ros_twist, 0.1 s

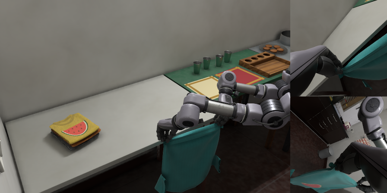R 439 10 908, 39 30 -87, -30 94 19, 0, tips 12 43 125, 21 51 126, 5 52 127, -11 47 122, -28 48 110. L 690 150 908, 17 6 -98, -58 81 -5, 0, tips 14 -42 125, 21 -56 127, 5 -52 127, -11 -47 122, -28 -49 109. Base. Camera 671 1087 1703, 10 -85 -52, -99 -11 -2

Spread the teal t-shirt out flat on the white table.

right_twist: {linear: {x: 0.000, y: -0.001, z: -0.021}, angular: {x: 0.00, y: 0.00, z: 0.00}}
right_gripper: {position: 0.000}
right_thumb: {thumb_x: 0.000, thumb_y: 0.000, thumb_z: 0.000}
right_index: {index_x: 0.000, index_y: 0.000, index_z: 0.000}
right_middle: {middle_x: 0.000, middle_y: 0.000, middle_z: 0.000}
right_ring: {ring_x: 0.000, ring_y: 0.000, ring_z: 0.000}
right_little: {little_x: 0.000, little_y: 0.000, little_z: 0.000}
left_twist: {linear: {x: 0.000, y: 0.000, z: -0.018}, angular: {x: 0.00, y: 0.00, z: 0.00}}
left_gripper: {position: 0.000}
left_thumb: {thumb_x: 0.000, thumb_y: 0.000, thumb_z: 0.000}
left_index: {index_x: 0.000, index_y: 0.000, index_z: 0.000}
left_middle: {middle_x: 0.000, middle_y: 0.000, middle_z: 0.000}
left_ring: {ring_x: 0.000, ring_y: 0.000, ring_z: 0.000}
left_little: {little_x: 0.000, little_y: 0.000, little_z: 0.000}
cmd_vel: {linear: {x: 0.000, y: 0.000}, angular: {z: 0.00}}
